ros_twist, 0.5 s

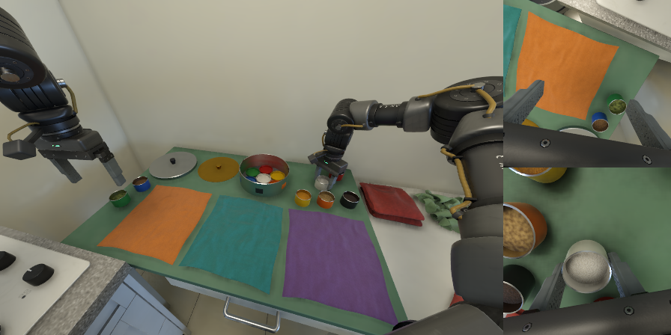R 559 -432 869, 0 0 -100, 96 29 0, 56. L 531 271 1060, 0 0 -100, 33 94 0, 110. Base. Head -14 37. Camera 135 -22 1333, 77 -20 -61, -25 -97 0

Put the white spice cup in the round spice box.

right_twist: {linear: {x: 0.000, y: 0.001, z: 0.107}, angular: {x: 0.00, y: -0.02, z: 0.02}}
right_gripper: {position: 0.052}
left_twist: {linear: {x: 0.000, y: 0.000, z: 0.000}, angular: {x: 0.00, y: 0.00, z: 0.00}}
left_gripper: {position: 0.110}
cmd_vel: {linear: {x: 0.000, y: 0.000}, angular: {z: 0.000}}
head: {pan: 0.00, tilt: 0.00}
